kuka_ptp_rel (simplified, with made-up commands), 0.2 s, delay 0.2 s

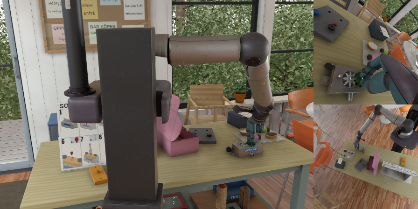R joints 95 89 46 74 -27 19 -63, 379 -466 70, 0 0 -100, 100 -8 0, 0, tips 14 39 124, 24 55 125, 5 55 125, -10 43 56, -22 42 51. Torso joints 907. Base. Camera -823 -139 589, 96 8 -28, 8 -100 -2

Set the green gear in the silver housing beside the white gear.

PTP_REL {A1 -0.12, A2 0.60, A3 -0.04, A4 -0.40, A5 -0.09, A6 -0.16, A7 -0.25}
GRIP(0.0)
